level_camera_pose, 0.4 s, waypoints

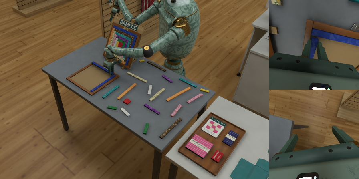R -216 1158 2351, -36 93 12, 24 -3 97, 110. L -185 1272 1621, -1 100 1, -65 0 -76, 20. Base. Camera 1313, 0 67 74, 100 0 0
R446790838464593512524497597110 L454818655499600501435500424020 B500500500

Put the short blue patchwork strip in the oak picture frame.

L454820654499600500435500424011
